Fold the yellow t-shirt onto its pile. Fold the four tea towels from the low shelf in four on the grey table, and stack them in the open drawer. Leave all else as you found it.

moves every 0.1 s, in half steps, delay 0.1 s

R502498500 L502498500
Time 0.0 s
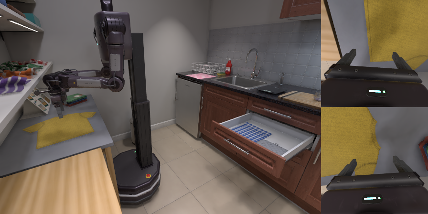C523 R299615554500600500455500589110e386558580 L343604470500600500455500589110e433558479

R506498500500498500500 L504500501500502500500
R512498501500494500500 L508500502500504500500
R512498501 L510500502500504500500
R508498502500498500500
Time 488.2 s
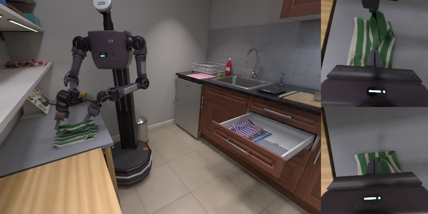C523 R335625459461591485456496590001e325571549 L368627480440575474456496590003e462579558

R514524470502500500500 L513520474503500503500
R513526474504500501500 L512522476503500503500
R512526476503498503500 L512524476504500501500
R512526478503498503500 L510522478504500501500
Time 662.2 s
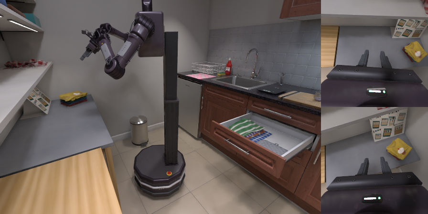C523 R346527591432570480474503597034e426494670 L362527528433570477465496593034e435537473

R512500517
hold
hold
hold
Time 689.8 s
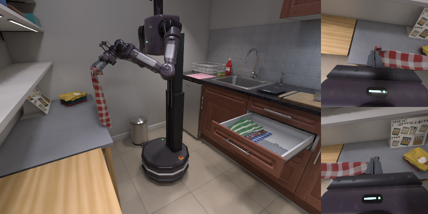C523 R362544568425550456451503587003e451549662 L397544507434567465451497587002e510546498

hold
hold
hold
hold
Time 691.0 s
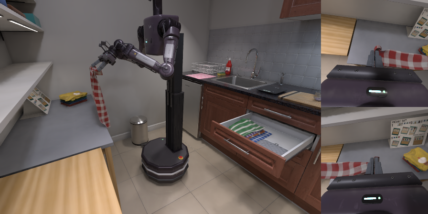C523 R362544568425550456451503587003e451549662 L396544507434567465451497587002e509545498

hold
hold
hold
hold
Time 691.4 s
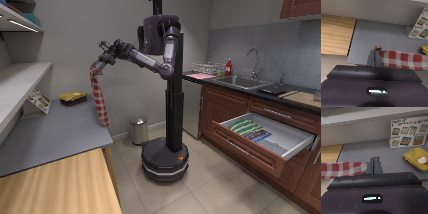C523 R362544568425550456451503587003e451549662 L396544507434567465451497587002e509545498

hold
hold
hold
hold
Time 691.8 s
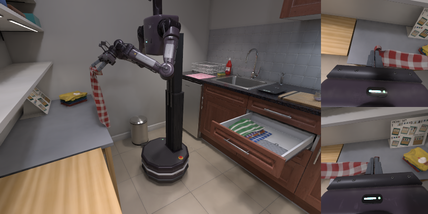C523 R362544568425550456451503587003e451549662 L396544507434567465451497587002e509545498

hold
B505500500
B515500499
B526500498
B535499498
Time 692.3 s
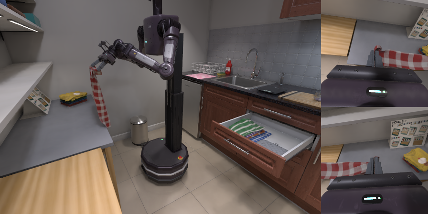C523 R360543568425549456451503587003e449549661 L395543507434567465451497587002e507545497

B541499498
B544500498
B543500498
B539500498
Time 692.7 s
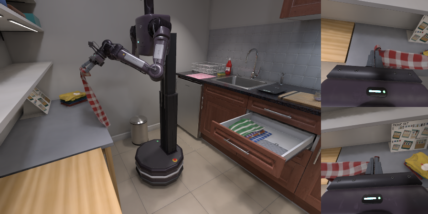C523 R343545560425550457452503587003e434550652 L377544498434567466452497587002e491546489

B532500498
B523500498
B513500499
hold
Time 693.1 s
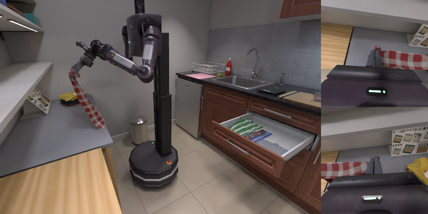C523 R330544553425550457452503588003e421549647 L363544492434567466452497588002e478545481

hold
hold
hold
hold
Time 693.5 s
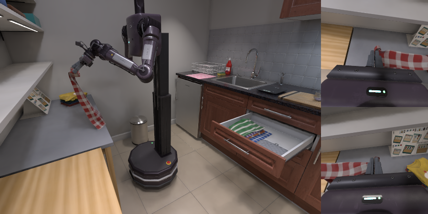C523 R331544554424550457452503588003e421549646 L364544492434567466452497588002e477545481

hold
hold
hold
hold
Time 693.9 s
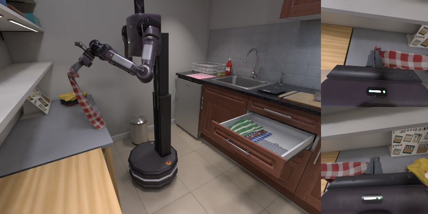C523 R329544553425550457452503588003e420549646 L363544492434567466452497588002e476546481

hold
hold
hold
hold
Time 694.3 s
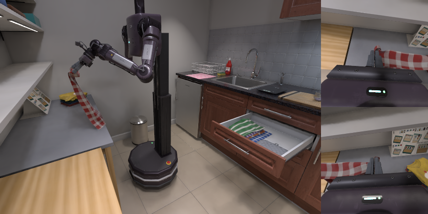C523 R330544553425550457452503588003e420549646 L363544492434567466452497588002e476545481

hold
hold
hold
R502494500 L502494500
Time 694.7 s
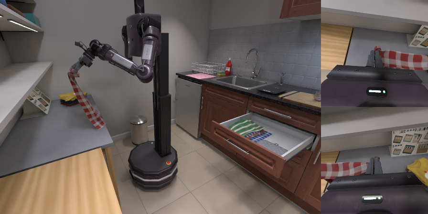C523 R330544553425550457452503588003e420549646 L363544492434567466452497588002e476545481

R500490500 L500492498
R498484500 L499488498500500502500
R496482499 L497484497499500504500
R497480497 L497482495
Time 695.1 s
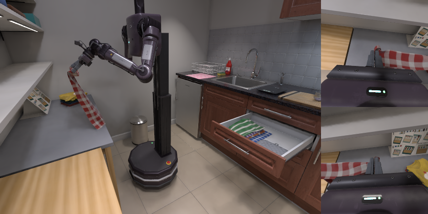C523 R329542553425550457452503588003e420550644 L362542491433566466452497588002e476546482

R498480500 L499484496500500502500
R498480500 L499484498498500501500
R498480500 L499482498497500503500
R498484500 L499486498
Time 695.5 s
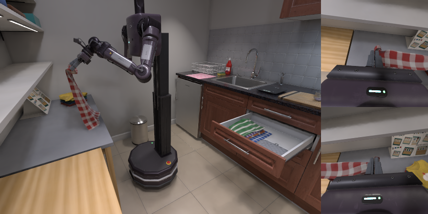C523 R328538553425550457452503588003e419551640 L361539490432565465452497588002e474545482

R498488500 L499490498
hold
hold
R504498501 L504498501
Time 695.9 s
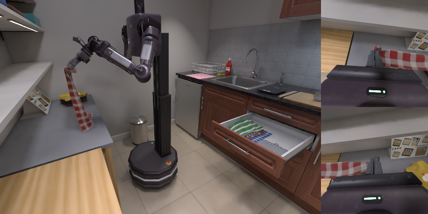C523 R327536553425550457452503588003e419552637 L361537490432564465452497588002e473545482

hold
hold
hold
hold
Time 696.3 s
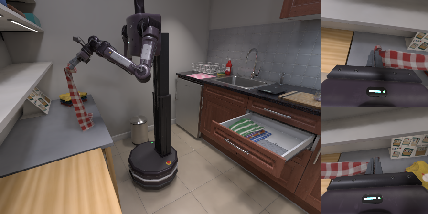C523 R327536553425550457452503588003e419552637 L361537490432564465452497588002e473545482

hold
L502498500
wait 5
R502498500 L502512500499500504500
R500498500 L500526500496500507500
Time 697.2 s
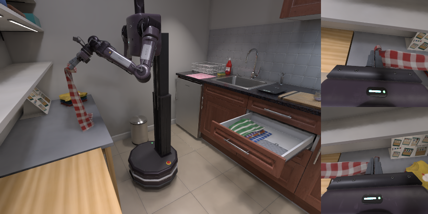C523 R327536553425550457452503588003e419552637 L361537490431564465452496588002e473545482

R500498498 L500532500496500509500
L502532500496500507500
R502498499 L502520500
L502504500500500502500
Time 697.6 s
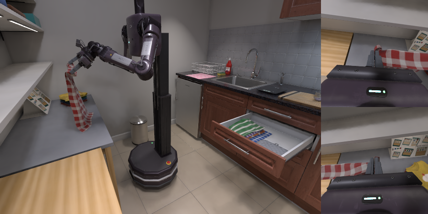C523 R327536552425550457452503588003e419552637 L360544490428559463452497588002e477538471

hold
hold
hold
B502498500
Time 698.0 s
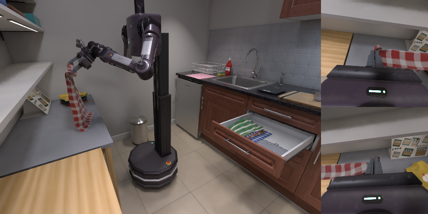C523 R327536552425550457452503588003e419552637 L360544490428559463452496588002e477538470

B510491501
B521480502
B529473503
L485504509 B529473502
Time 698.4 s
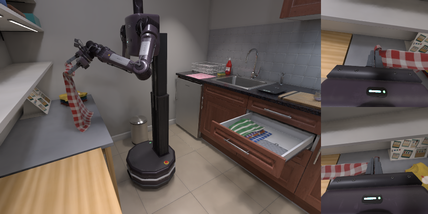C523 R321535553424549457452502588003e412552638 L355544491428558463452496588002e471538472

B521480501
B509491501
hold
hold
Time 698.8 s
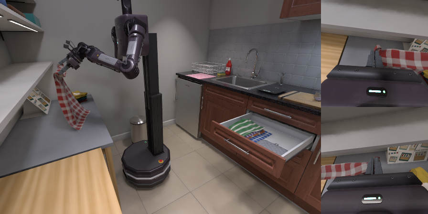C523 R306537557426550456451504587003e400552642 L340545495429559462451497587002e459537475

hold
hold
R480510505499502498500
hold
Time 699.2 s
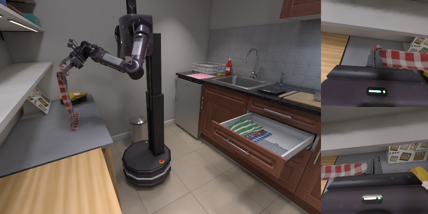C523 R311535555425550457452503587003e400552641 L345544493428558463451496587002e461538475

hold
hold
hold
hold
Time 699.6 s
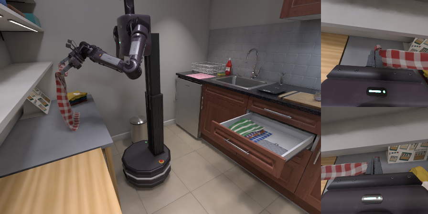C523 R309536556425550457452504588003e400552642 L343545494428559462451497587002e460538475

hold
hold
hold
hold
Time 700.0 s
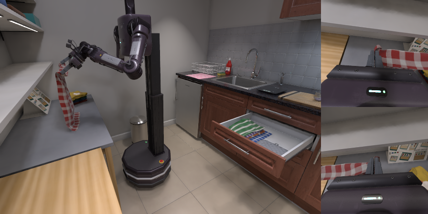C523 R309536556425550457452504588003e400552642 L343545493428559462451496587002e460538475

hold
L504498501
hold
hold
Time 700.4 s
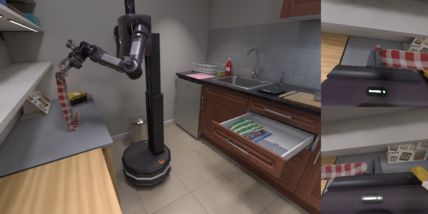C523 R309536556425550457452504588003e400552642 L343545494428559462451496587002e460538475

hold
hold
R502498500
hold
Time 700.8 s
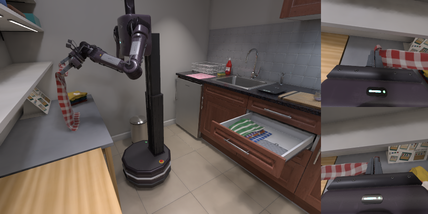C523 R309536556425550457452504588003e400552642 L343545494428559462451496587002e460538475

hold
hold
hold
hold
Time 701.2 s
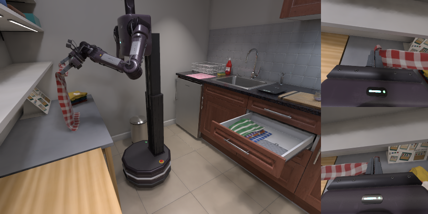C523 R309536556425550457452504588003e400552642 L343545494428559462451496587002e460538475

hold
hold
hold
hold
hold
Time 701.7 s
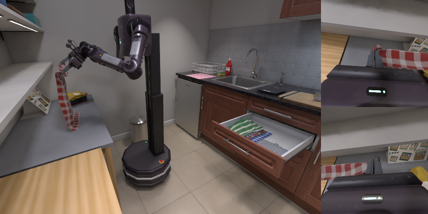C523 R309536556425550457452504588003e400552642 L343545494428559462451496587002e460538475

hold
hold
R496506499 L496506499500500502500
R488516497500502502500 L487516495499502504500
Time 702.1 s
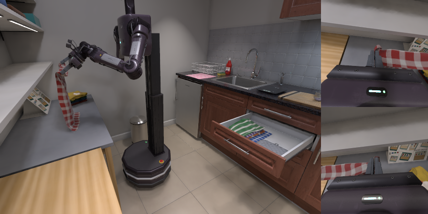C523 R309536555425550457452504588003e400552642 L343545494428558462451496587002e460538475

R477528494 L474526489497502505500
R469540492499502504500 L464536489497504505500
R466544489497504503500 L460540486496504507500
R466544489499504504500 L460542488496504507500
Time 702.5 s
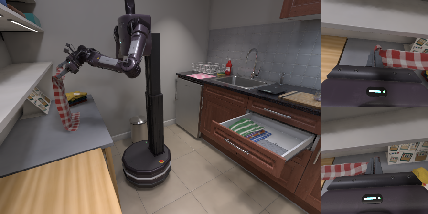C523 R303543554423548458453503588003e397550644 L336552491425555463453497588002e458535473

R468542490499502504500 L460540486496504507500
R469542490497502505500 L462540486498504508500
R470544488497504505500 L464540487498502508500
R468542488499504506500 L462538486496502507500
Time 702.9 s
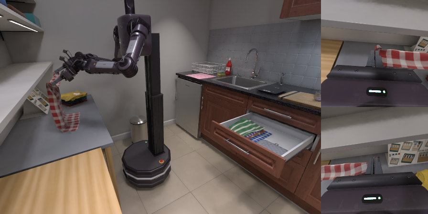C523 R295554551421545459455504589003e394550643 L327562487422550463456496590002e454534473

R466540487499502506500 L462540486496502507500
R468540488497502505500 L464538487496502507500
R478532490 L474530489497502505500
R488520497500502502500 L483516494499502504500e482498506
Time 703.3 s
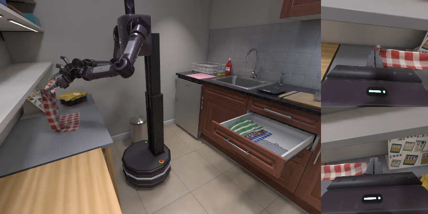C523 R287563548418541459457504590003e391550639 L318570484419545463457497590002e448536476

R496506499 L494506499
R502500500500500502500
hold
hold
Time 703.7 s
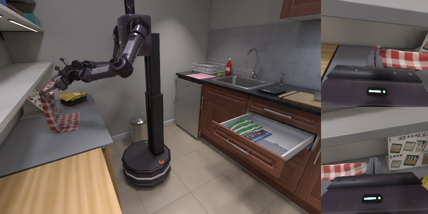C523 R286565547418540460457503590003e390550638 L316572483418544463458496590002e447535477

hold
hold
R500498500 L500500500
hold
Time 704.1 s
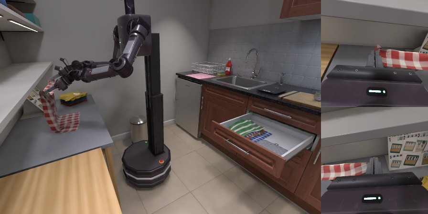C523 R286565547418540460457503590003e390550638 L316572483418544463457496590002e447535477

hold
R502498500
hold
L502498500
hold
R502496500 L502496500
Re492506498 Le496506499
Re490514498 Le497514497
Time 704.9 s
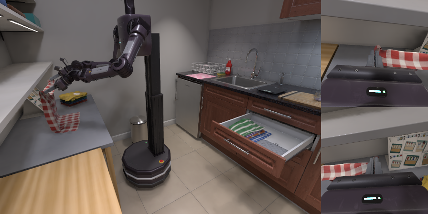C523 R285565547418540460457503590003e390550638 L316572483418544463457496590002e446535477

Re493522496 Le497520497
Re491528496 Le497524497
Re491532496 L502496500e497530495
Re489534495 Le497532495
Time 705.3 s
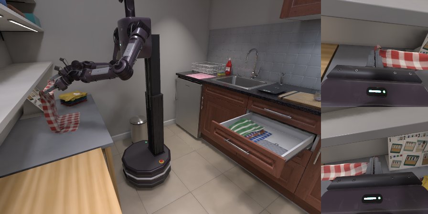C523 R285565547418540460457503590003e389554638 L316572483418544463457496590002e446539476

Re489536493 Le497532495
Re490536491 Le497534497
Re490536491 Le495534497
Re490534491 Le495532497
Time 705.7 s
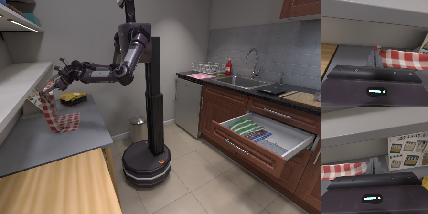C523 R285565547418540460457503590003e387562638 L316572483418544463457496590002e447547474

Re490530491 Le494528499
Re490524491 L502498500e496524501
Re492518492 L502500500e495518503
R504500501 Le495512503
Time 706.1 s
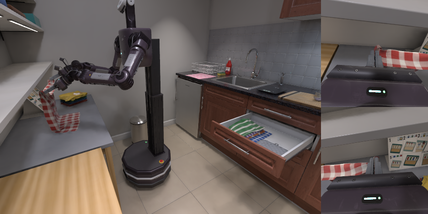C523 R285565547418540460457503590003e386569637 L316572483418544463457496590002e446553473

hold
hold
hold
hold
hold
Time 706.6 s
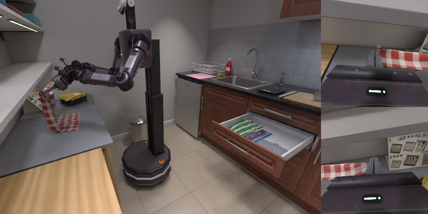C523 R286565547418540460457503590003e386571636 L316572483418544463457496590002e446554473

R496506499 L499504498
R488514497 L491512494500500502500
R481524493500502502500 L481520487
R473532491 L472526481497502503500
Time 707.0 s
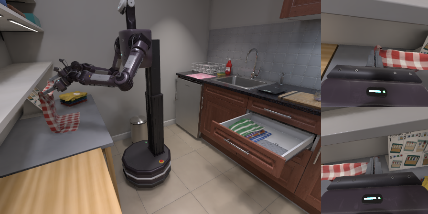C523 R283567547418540460457503590003e385571636 L314574482418543463457496590002e446555474

R468536488 L467528477
R467538485498500501500 L466530479499502504500
R464536487497502503500 L466528479499500504500
R464534487499502504500 L464526479499500504500
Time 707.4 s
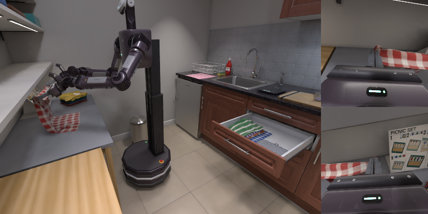C523 R276576544417539460458504591003e383570632 L306581477416541463458496591002e441555476

R465532485 L462526480499502504500
R463534484 L462528480
R461532484500502500500 L461526482498500501500
R461530482 L461524482500500502500
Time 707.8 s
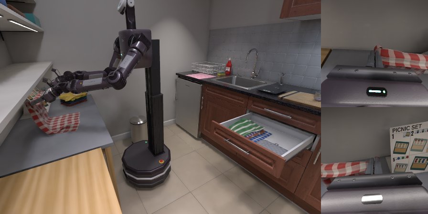C523 R267584540416538461459503591003e379569625 L297588472415539464459496591002e434554481

R463526482 L461522482500502502500
R467522485 L465518483
R476516490 L476512490500500502500
R485510492 L487508495
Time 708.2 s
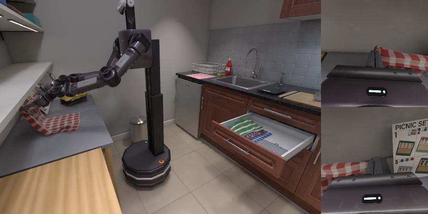C523 R258590536416538461459503591003e374565617 L288593468415538464460496591002e424551487

R495502497 L497502497
hold
hold
R504498501
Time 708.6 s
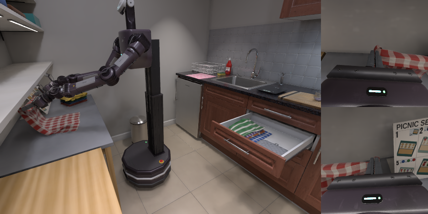C523 R256591535416538461459503591003e372564615 L286594467415537464460496591002e421550490

hold
L502498500
hold
hold
hold
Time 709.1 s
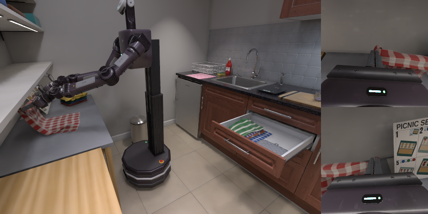C523 R256592535416538461459503591003e372564615 L286594467415537464460496591002e421550490

R509502504 L512500503
R515508508500500498500 L517506506500500498500
R522514512501500496500 L524512512501500496500e509504490
R527518517501500494500 L531516516501500494500e514506487
